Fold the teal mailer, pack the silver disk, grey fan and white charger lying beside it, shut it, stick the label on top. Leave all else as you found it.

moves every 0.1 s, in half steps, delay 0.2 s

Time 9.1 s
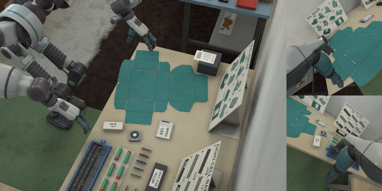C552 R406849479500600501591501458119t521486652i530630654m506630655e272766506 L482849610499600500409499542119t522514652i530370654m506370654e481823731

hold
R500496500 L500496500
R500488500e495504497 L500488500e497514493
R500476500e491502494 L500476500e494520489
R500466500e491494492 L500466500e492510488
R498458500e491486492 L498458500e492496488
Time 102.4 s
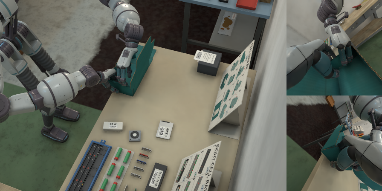C552 R451874553544589488532497595019t521539653i529578654m505578654e331804470 L464861557507596471536524590054t521480653i530405655m506405655e437833700

hold
Li500502500m501505500
hold
R494486501t500496500i500504500m501504500
R478454506t500493500i500507500m501507499
R465428509t500490500i500510500m500510499
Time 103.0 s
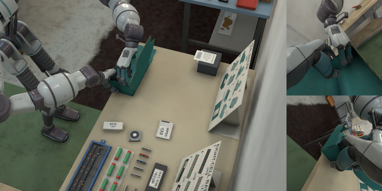C552 R451874553544589488532497595020t521538653i529578654m505578655e331805470 L464862558507596471536524590055t521480653i530404655m506404654e437833700

R461422512t501489500i500511500m500511500
R462436498505502503500t501489500i500511500m500511500
R464462476512508509500t500489500i500511500m500511500
R471482463522516513500t500489500i500510500m500511500
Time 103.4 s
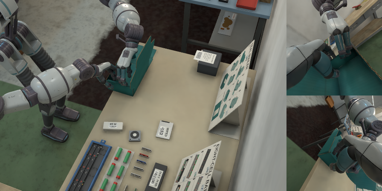C552 R444861554545589488532497595041t521528653i529589654m506589654e326799467 L464862558507596471536524590055t521480653i530405655m506404654e437833700

R482492468531522517500t500488500i500511500m500511500 Lm501505501
R491496474537524520500t500488500i500511500m500511500
R495498476537526520500t500489500i500511500m500510500
R495500476537526520500t500489500i500510500m500510500
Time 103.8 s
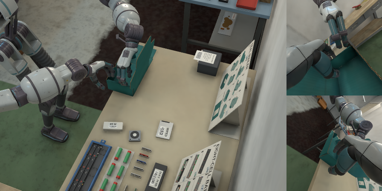C552 R437855549536593497543486589069t521514653i530603654m506603654e317793464 L464862558507596472536524590055t521480653i530405655m506404654e437833700

R493502474537526520500t500489500i500510500m500511500
R496506472537526520500t500489500i500510500m500511500 Li500502500
R501510474537526518500t500489500i500511500m500511501
R507516475537526518500t500491499i500506500m500510500e484502501
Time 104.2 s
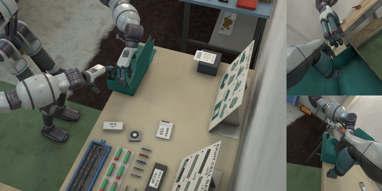C552 R435854545523596517562472573097t521499653i530617655m506617654e310791463 L464861558507596471536524590055t521480653i530404655m506404654e437833700

R513520478537526518500i500505499m500506500
R518522483537526520500m499505499
R519524488537526520500m499505499
R520524492537526520500m500502500
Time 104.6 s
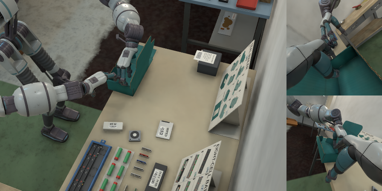C552 R435856541516590540579464550119t521487652i530628654m507627655e306792463 L464861558507596471536524590055t521480653i529404655m506404654e437833700

R518522492537526520500 Lm500505501
R520522492537526520500m500499500 Li501501500
R522522494537528520500i500506498
R523522499535528520500i499509497
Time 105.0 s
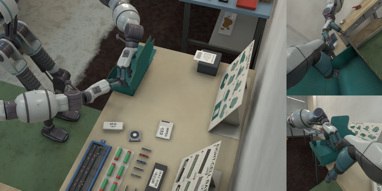C552 R438859540513579561591467524119t521487652i530625655m506632654e305797465 L464861558507596471536524590055t521480653i529405655m506404654e437833700

R522522503535526520500i500510497
R518522504537526518500i500502500
R518522504537528518500
R521522508533526517500 Lm501505501
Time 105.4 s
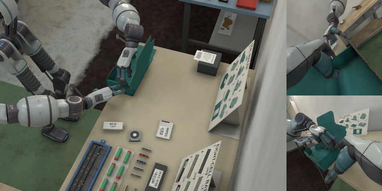C552 R442863540516562577598478498119t521487652i530628654m506630654e305804467 L464861558507596471536524590055t521480653i530404655m505404654e437833700

R529524516529522516500i500499500e511538517
R527522516520514512500e513536517 Le507494497
R517514508e506520509
R506504499502502500500e500504502
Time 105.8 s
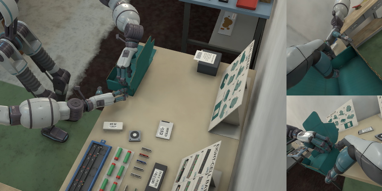C552 R446866543524543587597494476119t521486652i530629654m506630654e305811470 L464861558507596471536524590055t521480653i530404655m506404655e437833700

R502502498500502500500
hold
hold
Rt501490496i502509497m500517496
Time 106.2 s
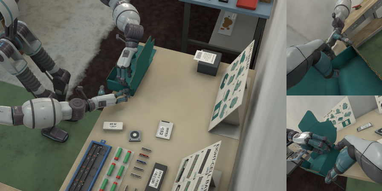C552 R448867544525541588596497473119t521486652i530625655m506630654e306814471 L464861558507596471536524590055t521480653i530404655m506404655e437833700

Rt502479491i503508497m500519495
Rt502479490i504508497m501519494
Ri503508497m501519492
Rm500518491 Li500501500m500504500
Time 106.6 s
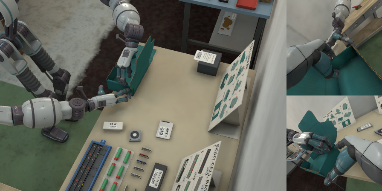C552 R448867544526541588596497473119t522477648i531629654m506644651e306813471 L464861558507596471536524590055t521480653i530404655m506404655e437833700

Ri501508497m500517490
Ri500508496m500513492
Ri500508496m500509495
Ri500508496m500506497
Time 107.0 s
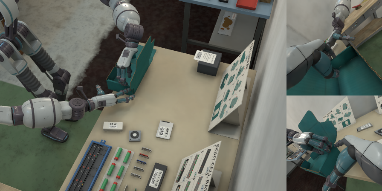C552 R448867544526541588596497473119t523464641i534635652m506667641e306813471 L464862558507596471536524590055t521480653i530404654m506404654e437833700

Ri501508496m500505497
Ri501508496m500505497 Lm501505501
Ri501508496m500505497
Ri501507496m500504497
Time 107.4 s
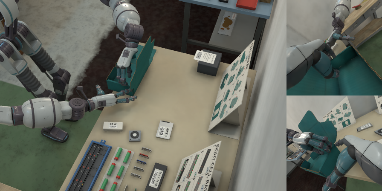C552 R448867544526541588596497473119t523464641i534642648m506678635e306813471 L464862558507596472536524590055t521480653i530404654m506404654e437833700

Rt500499499i500506496m500501499
Rt499496497i498511492m500494502
Rt497494493i496509489m499486502
Rt496494492i496510489m499481500
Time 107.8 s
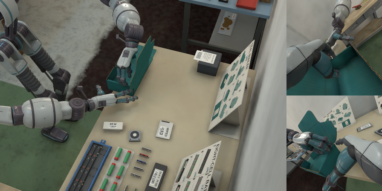C552 R448867544526541588596497473119t523463641i535649644m506683631e306813471 L464862558507596472536524590055t521480653i530404654m506404654e437833700

Rt499496492i497501493m500489497
Ri499503494m500495497
Rm500497499
hold
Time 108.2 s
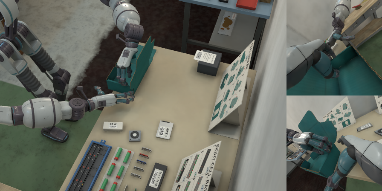C552 R448867544526541588596497473119t521456631i530657634m506663632e306813471 L464862558507596472536524590055t521480653i530404654m506404654e437833700

R504506501
R514514511502508502500 Lm500505502
R526524524502514502500
R530528533502514502500
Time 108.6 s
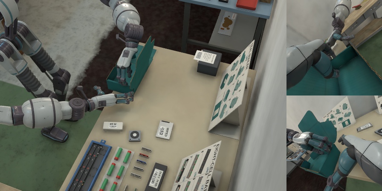C552 R448867544526541588596497473119t521456630i530660630m506660632e306814471 L464862558507596472536524590055t521480653i530404654m506404654e437833700

R531524537501512504500 Lm501504501
R527518538
R522512539
R513508525
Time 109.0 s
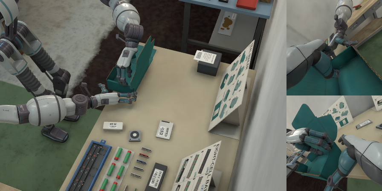C552 R454872550533540585593500464119t521456630i530660630m506660632e312815472 L464861558507596471536524590055t521480653i530404655m506404655e437833700

R507502508
Li500499501
Rt501500500
Rt501502502i500498502m500498502
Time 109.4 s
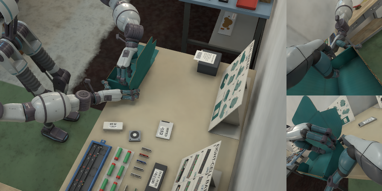C552 R457873556533541585593500464119t521455630i530660630m506660632e318814472 L464861558507596471536524590054t521480653i530405654m506405655e437833700

Rt501506504i500494505m500495505 L502528502
Ri500494505m500495505 L500526502i500499500
Rt501505504i500495505m500495505 L500524500i500498500m500503501
Rt500505505i500496504m500495504 L500522500
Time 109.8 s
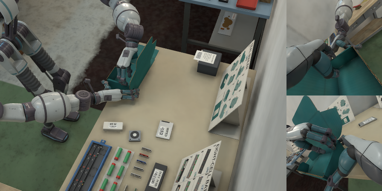C552 R456873556533541585593500464119t521457631i530656634m506657635e318814472 L464861558507596472536524590054t521480653i530405655m506404655e437833700

Rt500504506i500496504m500495504
Rt500505506i500500499m500495504
Rt501506505m500495504 Li501499500
Rt501502501m500495504
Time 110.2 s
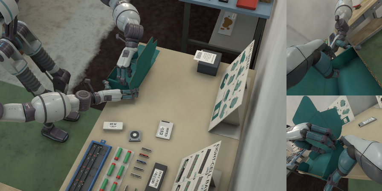C552 R457873556533541585593500464119t521461636i530653638m506651640e318814472 L464861558507596472536523590055t521480653i530404655m506405655e438832700

Rt501500499m500495504 Li501500500m501502501
Rt500499498i500501499m500495503
Rt500505503i500499501m500499500 Lm501501501
Rt501507504i500498501 Li500501499m501501500
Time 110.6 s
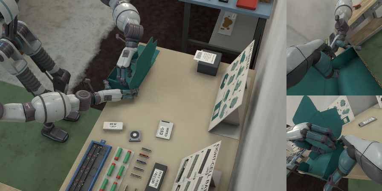C552 R457873556533541585593500464119t521462636i530654636m506645646e318814472 L464861558507596472536523590055t521480653i531403655m506405655e438832700

Li499501499
Rt500504503
Rm500498501 L500524502m501501501
L500526502
L500530502i500502501
Ri500499501m500498500 L500532502m501500502
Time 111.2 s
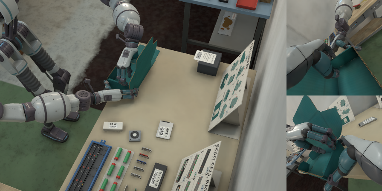C552 R456873556533541585593500464119t521465639i530652636m506646645e318814472 L464862558507596473536523590055t521480653i530403654m506405653e438832700

L500534502
L500536502m501500503
hold
hold
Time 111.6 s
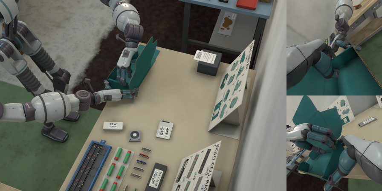C552 R456873556533541585593500464119t521465639i530652637m506645645e318814472 L464862558507596471536524590055t521480653i530403655m506405653e437833700

Rt501501501 Li500503500
hold
Rm500497501 Lm501500504
Rt500502501i500498501 L502536502
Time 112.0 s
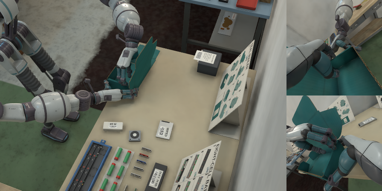C552 R456873556533541585593500464119t521466640i530652637m506645645e318814472 L464862558507595471536525590055t521480653i530403655m506404653e437833700

Rt499503502i500497502m500496502
R502502498500500500500t499504502i500496503m500495502 Li500504499
Rt500503502i500497502m500496502 L500538500
Rt500501500i500500499m500499500
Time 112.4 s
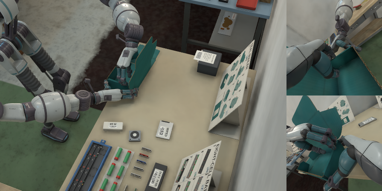C552 R457873556534541585593500463119t521467641i530651638m506645645e318814472 L464862558507595470536525590055t521480653i530403655m506404654e437833700

Rt501499499i500502498m500501499 Lm501499503
R504504499t500498499i500503498m500502499
Rt500496498i500503498m500502498
Rt500497499i500503498m500502498 Li500503500
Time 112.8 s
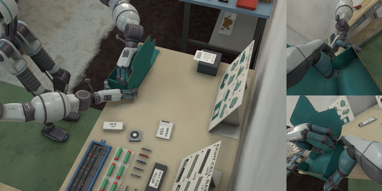C552 R456873556534541585593500463119t521468641i530650638m506645645e318815472 L464862558507595470536525590055t521480653i530405654m506404654e437833700

Rt500496496i500504496m500503497
Rt501494493i500505495m500510491
Rt500493492i500505496m500512489
Rt501495494m500510491
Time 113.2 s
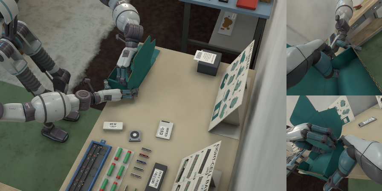C552 R456873556534541585593500463119t521464639i530654635m506648643e318815472 L464862558507595470536525590055t521480653i530404654m506404654e437833700

Rt501496495i500502499
Rt501497496
Rt501497497
hold
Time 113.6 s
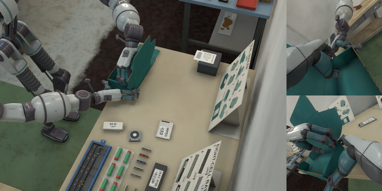C552 R457873556534541585593500463119t521456630i530659631m506660631e318815472 L464862558507595470536525590055t521480653i530404654m506404654e437833700

R500502492
R484494460t501500500
R468486430498500500500
R460478426486502497500 Li501503500m500499503
R462474447473502492500
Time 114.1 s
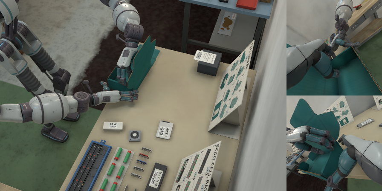C552 R454872551534541585593500463119t521455629i530659631m506660631e315814472 L464862558507595470536525590055t521480653i530404654m506404654e437833700

R470468467469502491500
R471470482471502494500e493410468 Lm501499503
R471466484471502494500e489416473
R467466483471500494500e486420479 Li500504500
